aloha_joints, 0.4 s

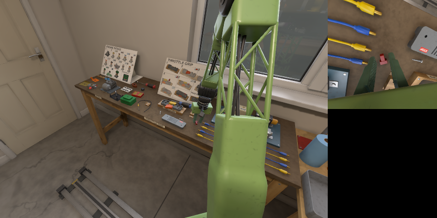R joints 18 30 128 13 23 161, 638 -168 23, 2 9 -100, 19 98 9, 29. Torso joints 578. Head -12 38. Camera 25 177 652, 77 -16 -61, -21 -98 0
[0.318, 0.525, 2.229, 0.230, 0.402, 2.804, 0.28, 0.578, -0.209, 0.661]

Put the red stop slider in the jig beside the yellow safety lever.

[0.316, 0.538, 2.232, 0.234, 0.388, 2.797, 0.28, 0.577, -0.211, 0.661]
